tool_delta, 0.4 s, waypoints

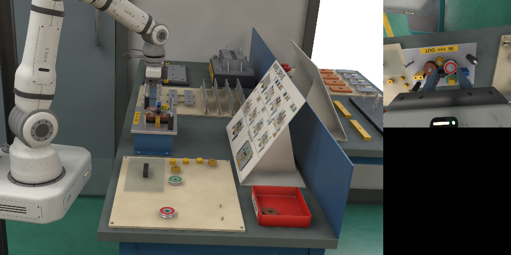R -94 561 1576, 0 100 0, -3 0 100, 45. Base. Camera 685, 2 38 92, 100 -6 0

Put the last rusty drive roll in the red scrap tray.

R499453509500500500500 B500500500
